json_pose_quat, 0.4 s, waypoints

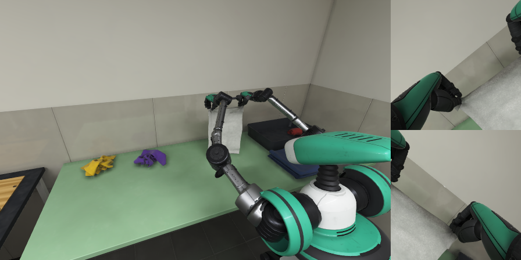R 790 -85 384, 51 4 -86, 86 7 51, 0, tips 14 46 122, 21 49 125, 3 52 126, -13 47 121, -28 49 109. L 790 119 388, 50 -2 -86, -86 5 -50, 0, tips 14 -39 125, 22 -53 126, 2 -51 125, -13 -47 122, -28 -49 109. Base. Camera -198 594 774, 84 -31 -45, -34 -94 1
{"right": {"position": [0.790, -0.085, 0.384], "rotation": [0.180, 0.656, 0.708, 0.191], "gripper": 0.000, "thumb": [0.014, 0.046, 0.122], "index": [0.021, 0.049, 0.125], "middle": [0.003, 0.052, 0.126], "ring": [-0.013, 0.047, 0.121], "little": [-0.028, 0.049, 0.109]}, "left": {"position": [0.790, 0.119, 0.388], "rotation": [0.181, -0.662, 0.703, -0.188], "gripper": 0.000, "thumb": [0.014, -0.039, 0.125], "index": [0.022, -0.053, 0.126], "middle": [0.002, -0.051, 0.125], "ring": [-0.013, -0.047, 0.122], "little": [-0.028, -0.049, 0.109]}, "base": [0.000, 0.000, 0.000]}

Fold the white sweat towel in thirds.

{"right": {"position": [0.747, -0.085, 0.341], "rotation": [0.181, 0.654, 0.709, 0.192], "thumb": [0.019, 0.074, 0.106], "index": [0.019, 0.030, 0.116], "middle": [0.005, 0.040, 0.120]}, "left": {"position": [0.748, 0.118, 0.344], "rotation": [0.182, -0.661, 0.701, -0.196], "thumb": [0.020, -0.079, 0.104], "index": [0.019, -0.029, 0.115], "middle": [0.005, -0.041, 0.120], "ring": [-0.012, -0.046, 0.121]}}
